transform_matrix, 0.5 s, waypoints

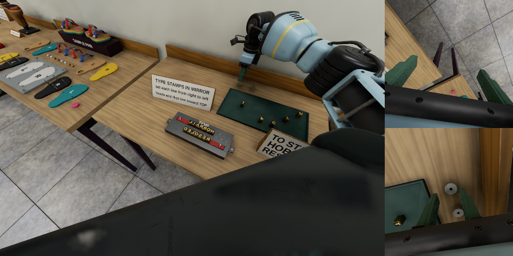R 651 -423 56, 0 0 -100, 70 -72 0, 37. L 419 285 313, 0 0 -100, 0 100 0, 110. Base. Head -17 56. Camera 182 -21 439, 53 -17 -83, -30 -95 0
right matrix: 0.716 0.698 -0.001 0.651 0.698 -0.716 0.004 -0.423 0.002 -0.004 -1.000 0.056; gripper: 0.037
left matrix: -1.000 -0.001 -0.003 0.419 -0.001 1.000 0.002 0.285 0.003 0.002 -1.000 0.313; gripper: 0.110
base: 0.000 0.000 0.000
head: -0.303 0.977

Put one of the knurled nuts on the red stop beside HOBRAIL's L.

right matrix: 0.716 0.698 0.004 0.651 0.698 -0.716 0.000 -0.426 0.003 0.002 -1.000 0.050
head: -0.304 0.976
